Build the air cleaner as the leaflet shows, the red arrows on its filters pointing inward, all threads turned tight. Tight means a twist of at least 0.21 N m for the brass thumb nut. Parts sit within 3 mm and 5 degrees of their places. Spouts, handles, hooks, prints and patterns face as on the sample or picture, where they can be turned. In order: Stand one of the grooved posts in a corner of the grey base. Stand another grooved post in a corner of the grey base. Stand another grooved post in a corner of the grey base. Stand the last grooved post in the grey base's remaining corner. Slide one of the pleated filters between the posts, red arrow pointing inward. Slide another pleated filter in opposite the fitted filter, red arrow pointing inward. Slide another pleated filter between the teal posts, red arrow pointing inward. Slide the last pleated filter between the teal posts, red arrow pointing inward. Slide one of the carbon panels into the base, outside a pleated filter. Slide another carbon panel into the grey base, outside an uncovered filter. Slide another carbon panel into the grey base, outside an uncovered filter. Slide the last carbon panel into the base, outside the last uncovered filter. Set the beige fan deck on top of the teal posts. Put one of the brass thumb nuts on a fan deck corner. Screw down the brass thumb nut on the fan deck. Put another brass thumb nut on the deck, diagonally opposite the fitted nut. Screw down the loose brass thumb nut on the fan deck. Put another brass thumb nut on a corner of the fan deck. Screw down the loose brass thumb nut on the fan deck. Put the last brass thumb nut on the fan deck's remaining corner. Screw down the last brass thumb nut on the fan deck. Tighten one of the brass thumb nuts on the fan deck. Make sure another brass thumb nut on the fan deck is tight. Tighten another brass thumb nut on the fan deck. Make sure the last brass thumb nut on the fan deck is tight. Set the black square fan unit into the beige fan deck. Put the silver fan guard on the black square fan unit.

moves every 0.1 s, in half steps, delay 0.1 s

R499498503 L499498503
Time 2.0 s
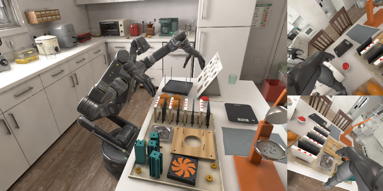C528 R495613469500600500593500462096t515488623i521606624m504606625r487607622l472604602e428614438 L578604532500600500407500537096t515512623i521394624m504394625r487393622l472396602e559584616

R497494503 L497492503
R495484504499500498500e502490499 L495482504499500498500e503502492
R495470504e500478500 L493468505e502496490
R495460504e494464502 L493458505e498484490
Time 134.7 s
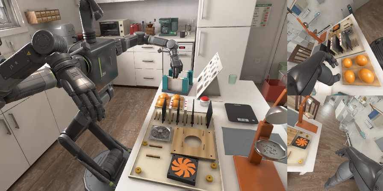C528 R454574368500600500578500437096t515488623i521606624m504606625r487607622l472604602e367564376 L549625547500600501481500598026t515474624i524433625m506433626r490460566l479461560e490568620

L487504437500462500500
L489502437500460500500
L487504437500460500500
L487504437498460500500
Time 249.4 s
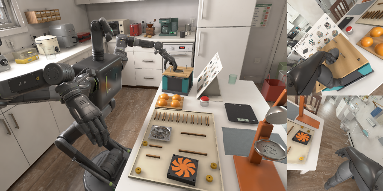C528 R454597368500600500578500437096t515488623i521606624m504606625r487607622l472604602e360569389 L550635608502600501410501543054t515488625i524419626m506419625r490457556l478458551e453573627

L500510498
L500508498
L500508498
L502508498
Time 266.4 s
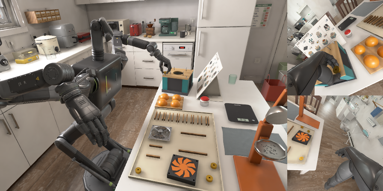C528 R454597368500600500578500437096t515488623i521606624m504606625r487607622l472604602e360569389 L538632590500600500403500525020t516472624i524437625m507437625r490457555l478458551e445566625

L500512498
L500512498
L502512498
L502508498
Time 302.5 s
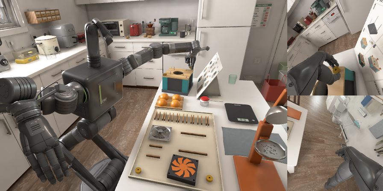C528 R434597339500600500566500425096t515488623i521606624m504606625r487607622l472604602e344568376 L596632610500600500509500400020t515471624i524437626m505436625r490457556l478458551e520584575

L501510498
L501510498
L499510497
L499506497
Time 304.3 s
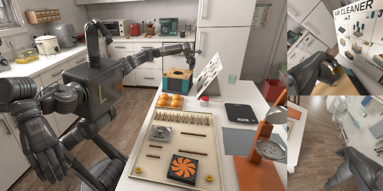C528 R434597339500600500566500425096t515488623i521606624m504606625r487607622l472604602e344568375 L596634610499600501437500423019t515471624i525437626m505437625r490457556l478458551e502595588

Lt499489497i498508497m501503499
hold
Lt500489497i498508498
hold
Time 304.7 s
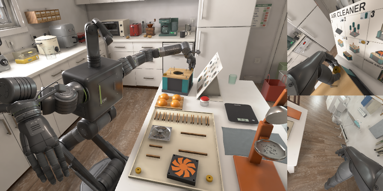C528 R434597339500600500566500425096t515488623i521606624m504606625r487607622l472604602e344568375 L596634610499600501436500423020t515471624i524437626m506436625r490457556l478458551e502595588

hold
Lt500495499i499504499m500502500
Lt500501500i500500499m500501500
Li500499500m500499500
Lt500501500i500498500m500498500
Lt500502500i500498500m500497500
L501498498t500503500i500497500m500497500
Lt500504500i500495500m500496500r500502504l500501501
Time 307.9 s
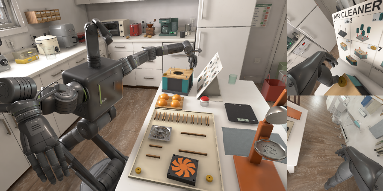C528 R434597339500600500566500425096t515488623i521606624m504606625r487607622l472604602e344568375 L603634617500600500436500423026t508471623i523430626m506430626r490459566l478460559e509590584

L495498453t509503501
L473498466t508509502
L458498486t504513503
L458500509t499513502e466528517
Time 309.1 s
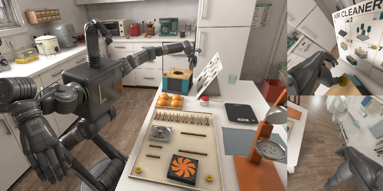C528 R434597339500600500566500425096t515488623i521606624m504606625r487607622l472604602e344568375 L603635617500600500436500424025t506470622i523430626m506430626r490459566l478460559e509590584

L498498450t513499501
L475500460t512508503
L454504475t507513503
L454504491t501513503
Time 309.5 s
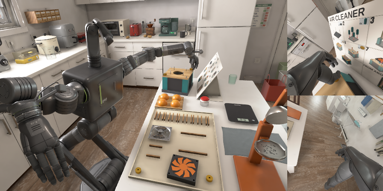C528 R434597338500600500566500425096t515488623i521606624m504606625r487607622l472604602e344569376 L600635610501600500435500424026t521471624i523430626m506430626r490459566l478460559e504594587

L473502498t498510502
Lt496504500
Lt495499500
Lt496497499
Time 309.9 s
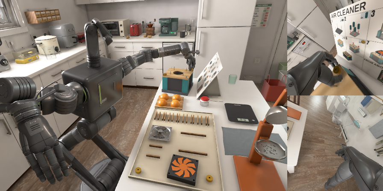C528 R434597338500600500566500425096t515488623i521606624m504606625r487607622l472604602e344568375 L596635610501600500436500423034t516478625i523430626m506430626r490459566l478460559e501596588

hold
hold
hold
hold
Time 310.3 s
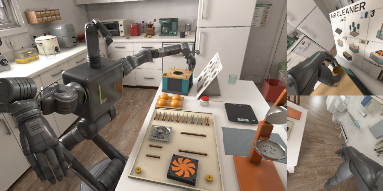C528 R434597339500600500566500425096t515488623i521606624m504606625r487607622l472604602e344568376 L596635610501600500436500423032t515477624i523430626m506430626r490459566l478460559e501596588

L500496517501500503500
L500494539501498503500
L508494544
L523496535
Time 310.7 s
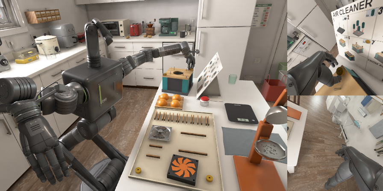C528 R434597338500600500566500425096t515488623i521606624m504606625r487607622l472604602e344568375 L596635616499600500436499423036t514481625i523430626m506430626r490459566l478460559e503594587

L537496516t501495500
L544496498t503494500
L537496476t505494500
L525498458t507496500
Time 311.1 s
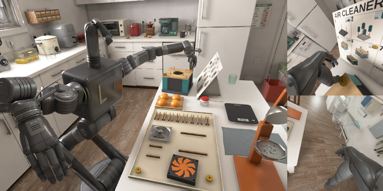C528 R434597339500600500566500425096t515488623i521606624m504606625r487607622l472604602e344568375 L602634618499600500436499423028t511473624i523430626m506430626r490459566l478460559e510590583

L504498452t507501500
L482498459t506506501
L466498478t503508501
L460498497t499509501
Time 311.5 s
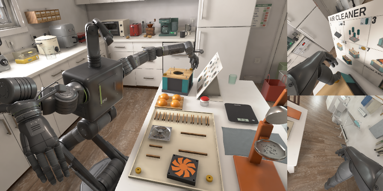C528 R434597338500600500566500425096t515488623i521606624m504606625r487607622l472604602e344568376 L601634611500600500436500423028t520472624i523430626m506430626r490459566l478460559e506592585

L467500519t497507501
L479500532t494505501
L498500538t493501500
L518500535t493496500
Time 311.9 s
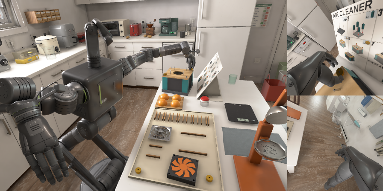C528 R434597338500600500566500425096t515488623i521606624m504606625r487607622l472604602e344568376 L596634617499600500436500423040t516485625i523430626m506430626r490459566l478460559e503594587

L537500521t495493499
L545498500t499490499
L539498477t503490499
L527498459t507492500
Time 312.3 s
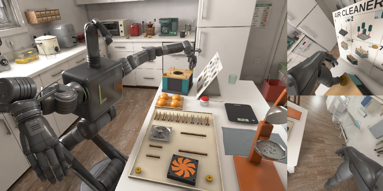C528 R434597339500600500566500425096t515488623i521606624m504606625r487607622l472604602e344568375 L603635618499600500436499423027t507472623i523430626m506430626r490459566l478460559e510590583

L506498453t509498501
L485496456t509505502
L466498476t506510502
L457498496t501514503e459532523
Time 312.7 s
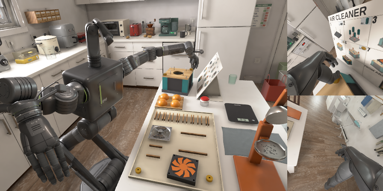C528 R434597338500600500566500425096t515488623i521606624m504606625r487607622l472604602e344568376 L600634611500600500436500423026t521471623i523430626m506430626r490459566l478460559e507592585

Re500506500 L455500521t498513502e462536520
L464500537t494509501
L492500548t492504500
L524500544t495499500
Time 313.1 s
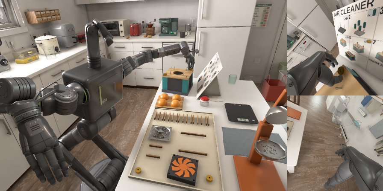C528 R434597339500600500566500425096t515488623i521606624m504606625r487607622l472604602e344569375 L595634619500600500436500423037t516482625i523430626m506430626r490459566l478460559e501597588

L551498522t498496500
L560496495t500495499e560452463
L549496468e543464472
L529496447
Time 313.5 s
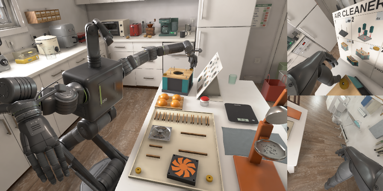C528 R434597338500600500566500425096t515488623i521606624m504606625r487607622l472604602e344568375 L605634618499600500436499423032t515477624i523430626m506430626r490459566l478460559e512588582

L498500444
L472498450
L454500475
L449502497
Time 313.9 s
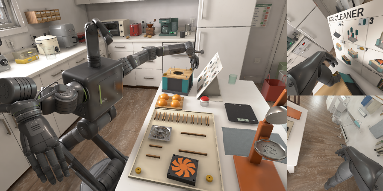C528 R434597338500600500566500425096t515488623i521606624m504606625r487607622l472604602e344568375 L601635609500600501436500423032t515477624i523430626m506430626r490459566l478460559e506592586

L464502505
hold
hold
hold
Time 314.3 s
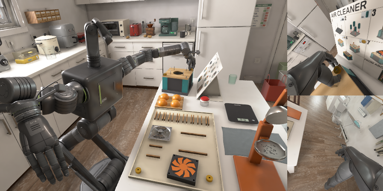C528 R434597338500600500566500425096t515488623i521606624m504606625r487607622l472604602e344568375 L596635610500600500436500423032t515477624i523430626m506430626r490459566l478460559e502595588

hold
hold
L501498498t500499500i500504499m500504499
L501500496500502500500t500493500i500507499m500506499
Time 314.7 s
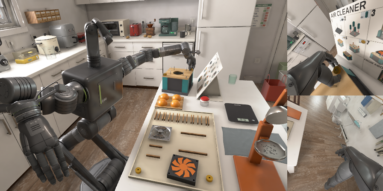C528 R434597339500600500566500425096t515488623i521606624m504606625r487607622l472604602e344568375 L596635610499600500436500423031t515477624i523431626m506431626r490459566l478460559e502595588

Lt500490501i500506500
L501500496500504500500t500494500i500504500m500505500
L501498498500506500500t500500499i501500500m500501500
L501500498500512500500t500495498i500503499m500503499r500500499
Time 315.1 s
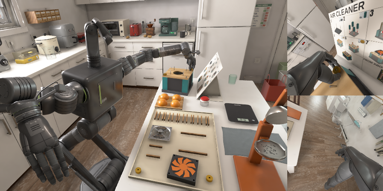C528 R434597338500600500566500425096t515488623i521606624m504606625r487607622l472604602e344568375 L596635610500600500434500425022t515472625i524435626m507435626r490459566l478460559e501595588

L501500498500536500500t501488496i499505498m499506497r500500497l501500498e483520506
L501498498500562500500t501484496i499507498m499507497
L501498498500576500500i499506498r500500497l501499497
L500498500500578500500t499486496r500500497
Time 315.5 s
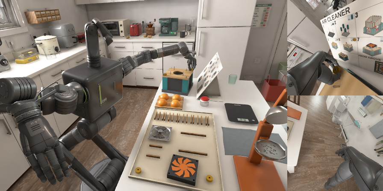C528 R434597339500600500566500425096t515488623i521606624m504606625r487607622l472604602e344569375 L596635610499600500409499459019t518470624i524437625m505436624r490459563l479460556e498599589

L503498499501578498500t498486496i499507498r500500497l500500498
L503498499500578500500t497486496r500500497l500500498
L501498498500580500500r500500497l500500498
L501498498500576500500
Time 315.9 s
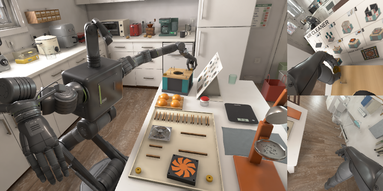C528 R434597338500600500566500425096t515488623i521606624m504606625r487607622l472604602e344569375 L596636610499600500400499505019t518470624i524437625m505437624r490459560l479460554e501596588

L503498499501550498500t495486495m501505498r500499497l500499498
hold
hold
Lt493486496m500504499r499499499l500499498
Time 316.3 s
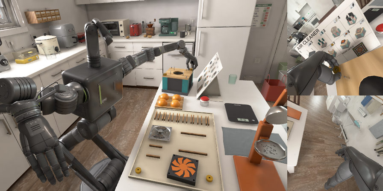C528 R434597338500600500566500425096t515488623i521606624m504606625r487607622l472604602e344569375 L596636610500600500404500527019t519471624i524437625m506437624r490459557l478459552e505593586

L501496496
hold
Lt492486495i499506498r500499499
hold
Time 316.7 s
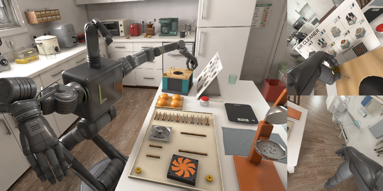C528 R434597339500600500566500425096t515488623i521606624m504606625r487607622l472604602e344569375 L596635610500600500404500527019t518471624i524437625m506437625r490458556l478458551e505593586

Lt496493498i500503499m500502499
Lt501500500i501500500m500501500r500501501
Lt500501500i500499500m500499500
Lt500501500i500498500m500498500
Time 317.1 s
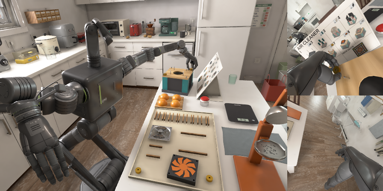C528 R434597339500600500566500425096t515488623i521606624m504606625r487607622l472604602e344569375 L596635610500600500404500527022t519473624i524436625m506436625r490458557l478458550e505593586

Lt499502500i499497500m500497500
Lt499502500i500497500m500497500
Lt498508500i500492500m500492500r500500502l501502502
Lt497507500m500492500r500501506l501503503
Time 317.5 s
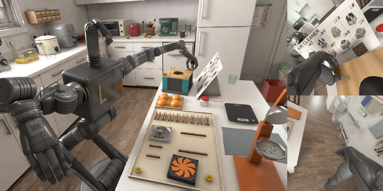C528 R434597339500600500566500425096t515488623i521606624m504606625r487607622l472604602e344569375 L596635610500600500404500527029t518476624i524431625m506432625r490458557l478458551e505593586

Lt497505500l500501503
Li500498500l500501506
Lr500500502
L501498498r500500502
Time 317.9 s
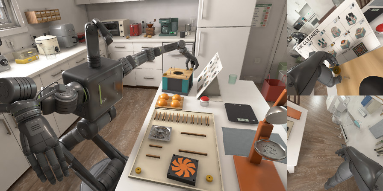C528 R434597339500600500566500425096t515488623i521606624m504606625r487607622l472604602e344569375 L596635610500600500404500527040t516481624i524426625m506426625r490459564l478461558e505593586

Lr500500502l501500502
Lr500500502
L501484498
L501458496
L499438480500502500500
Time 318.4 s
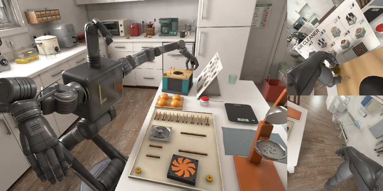C528 R434597339500600500566500425096t515488623i521606624m504606625r487607622l472604602e344569375 L596632610500600500404500527040t516481624i524426625m506426625r490459565l479461559e506592586

L495432453
L489448425502502501500
L485472402502504501500e467540513
L483494390500506500500e471542512
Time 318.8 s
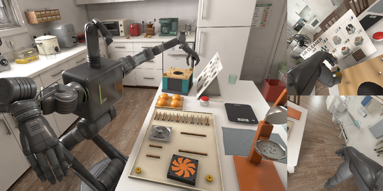C528 R434597338500600500566500425096t515488623i521606624m504606625r487607622l472604602e344569375 L594622597500600501404499529040t516481624i524426625m506426625r490459565l479461559e501596588

L485506385497506501500e476536508
L487508407499506502500
L493504448
hold
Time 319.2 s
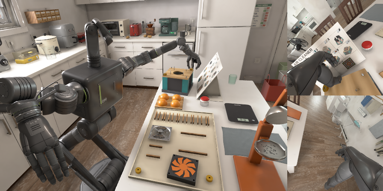C528 R434597338500600500566500425096t515488623i521606624m504606625r487607622l472604602e344569375 L591623580500600501405499532040t516481624i524426625m506426625r490459565l479461559e498601589

L501500498
hold
hold
hold
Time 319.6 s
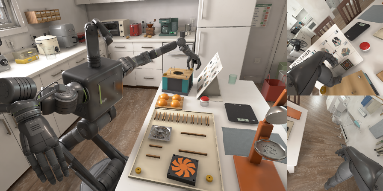C528 R434597339500600500566500425096t515488623i521606624m504606625r487607622l472604602e344569375 L591623580499600501405499532040t516481624i524426625m506426625r490459565l479461559e497601589

L495504453500504500500
L487510407500508500500
L484514382500510500500
L484514382500510500500
